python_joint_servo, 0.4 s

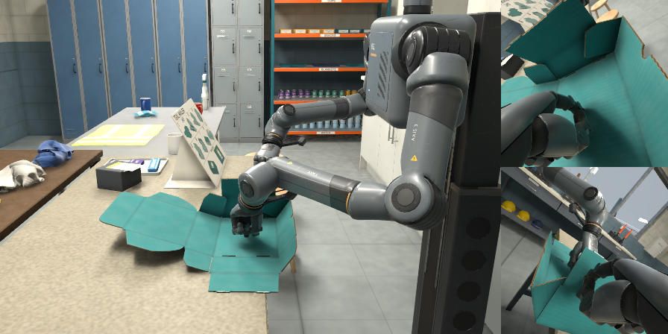R joints -14 52 -14 123 89 -51 -59, 395 -174 871, 10 31 -95, 30 90 33, 0, tips 35 77 95, 30 110 121, 6 40 64, -13 37 59. L joints 7 30 -41 108 41 -61 -25, 440 61 795, -2 4 -100, -38 92 5, 0, tips 35 -77 95, 30 -110 120, 6 -40 64, -13 -38 59. Torso joints 734. Base. Camera 408 1140 1325, 3 -96 -29, -100 -3 0
right.servo_j([-0.246, 0.902, -0.248, 2.149, 1.549, -0.891, -1.028])
right.gripper.move(0.000)
right.move_thumb(0.035, 0.077, 0.095)
right.move_index(0.030, 0.110, 0.121)
right.move_middle(0.006, 0.040, 0.064)
right.move_ring(-0.013, 0.037, 0.059)
left.servo_j([0.122, 0.524, -0.709, 1.884, 0.717, -1.063, -0.438])
left.gripper.move(0.000)
left.move_thumb(0.035, -0.077, 0.095)
left.move_index(0.030, -0.110, 0.120)
left.move_middle(0.006, -0.040, 0.064)
left.move_ring(-0.013, -0.038, 0.059)
torso.move(0.734)
base.move(0.000, 0.000, 0.000)

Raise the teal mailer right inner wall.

right.servo_j([-0.283, 0.950, -0.187, 2.159, 1.614, -0.887, -1.044])
right.move_thumb(0.036, 0.077, 0.095)
right.move_index(0.030, 0.113, 0.119)
left.servo_j([0.134, 0.517, -0.725, 1.863, 0.697, -1.083, -0.426])
left.move_index(0.029, -0.103, 0.123)
left.move_ring(-0.013, -0.037, 0.060)
